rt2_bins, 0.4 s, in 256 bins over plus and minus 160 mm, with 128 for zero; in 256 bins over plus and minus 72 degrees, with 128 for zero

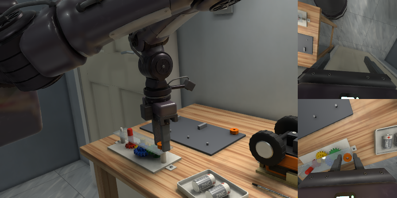R 380 -217 55, 0 0 -100, -44 -90 0, 36. L 555 306 292, 0 0 -100, 0 100 0, 110. Base. Camera -135 -656 373, 71 65 -28, 65 -75 -9

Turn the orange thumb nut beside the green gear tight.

0 128 127 128 128 128 169 207 128 128 128 128 128 128 0 128 128 128
